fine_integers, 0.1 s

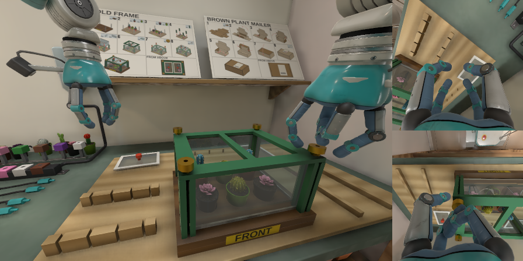R 323 -276 1018, 15 -5 -99, 72 69 7, 39, tips 0 -27 123, -17 0 79, 0 26 123, 10 0 104. L 516 136 1042, 0 0 -100, 20 98 0, 35, tips 0 24 123, 24 0 123, 0 -25 123, -24 0 123. Base. Camera 167 -21 1109, 93 -22 -29, -23 -97 0
32283,-27570,101800,11874,27362,153,3916,0,-2662,12317,-1705,0,7920,0,2594,12327,998,0,10379,51579,13573,104169,3092,31259,-3,3522,0,2392,12317,2405,0,12314,0,-2470,12291,-2404,0,12320,0,0,0

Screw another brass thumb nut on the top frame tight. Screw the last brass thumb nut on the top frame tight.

32275,-27589,101810,11875,27362,154,3960,0,-2695,12328,-1764,0,7906,0,2658,12336,1227,0,10177,51214,11624,104123,2684,31305,-3,3561,0,2492,12317,2435,0,12264,0,-2459,12295,-2438,0,12331,0,0,2
